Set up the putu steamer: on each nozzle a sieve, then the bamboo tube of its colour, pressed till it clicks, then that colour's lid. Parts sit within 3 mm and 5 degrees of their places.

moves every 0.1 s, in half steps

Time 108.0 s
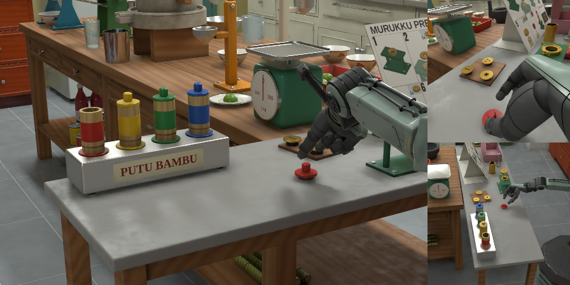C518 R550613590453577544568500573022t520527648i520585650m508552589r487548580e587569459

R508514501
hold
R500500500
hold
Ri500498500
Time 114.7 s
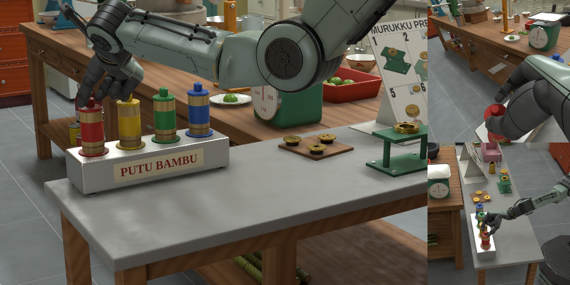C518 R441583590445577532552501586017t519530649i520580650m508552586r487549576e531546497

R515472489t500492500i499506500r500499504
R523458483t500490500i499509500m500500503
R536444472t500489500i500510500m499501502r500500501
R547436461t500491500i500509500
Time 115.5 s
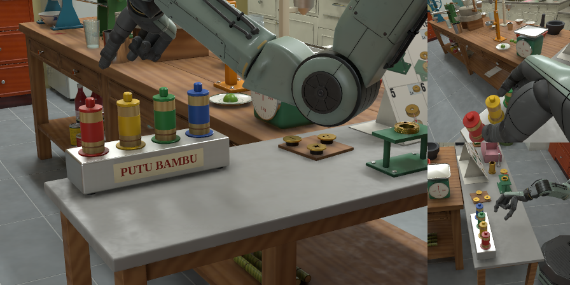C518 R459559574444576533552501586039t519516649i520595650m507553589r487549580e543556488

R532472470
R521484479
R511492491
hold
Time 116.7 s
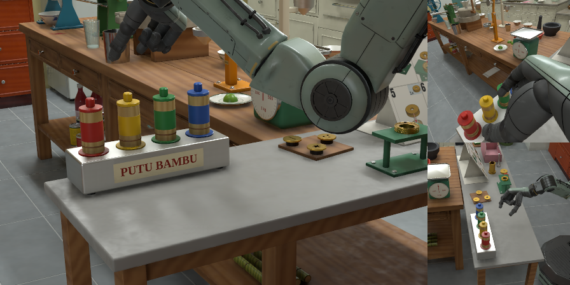C518 R463556570445577532552501586038t519517649i520595650m507553589r487549580e545558486

done
